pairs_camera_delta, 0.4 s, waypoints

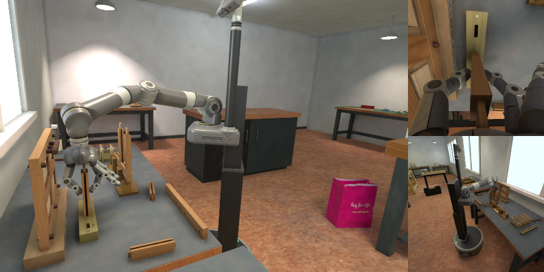R -458 201 917, -1 97 24, 88 -11 46, 19, tips 0 -22 176, 30 122 159, 0 21 178, -30 119 162. Base. Camera 567, 5 -97 -22

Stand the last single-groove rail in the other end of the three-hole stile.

position x=+2 y=-21 z=-5 grip=-17 thumb thumb_x=+0 thumb_y=+21 thumb_z=-8 index index_x=+0 index_y=-12 index_z=+9 middle middle_x=+0 middle_y=-32 middle_z=-14 ring ring_x=+0 ring_y=-10 ring_z=+7 | base forward=+0 left=+0 turn_left=+0.0
